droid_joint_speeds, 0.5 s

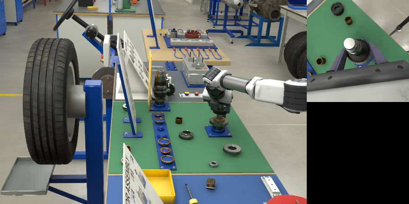R joints -49 96 97 114 52 63 68, 616 -177 112, -32 -53 -78, -86 51 0, 59. Torso joints 683. Base. Camera 1024 1284 748, -8 -92 -38, -100 7 4

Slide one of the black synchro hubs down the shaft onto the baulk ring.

[0.02, -0.08, 0.10, -0.02, 0.09, -0.06, 0.03, 0.55, 0.000, 0.000, 0.000, 0.000]
